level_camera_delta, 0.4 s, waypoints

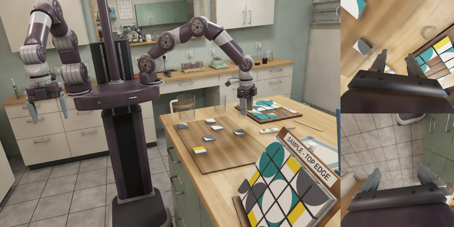R -463 283 818, 0 100 0, 97 0 23, 94. L 333 434 1102, 3 100 -2, 66 0 75, 54. Base. Camera 515, -3 35 93, 100 9 0

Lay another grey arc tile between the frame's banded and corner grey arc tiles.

R499500501500500500500 L365509502499455500500 B500500500
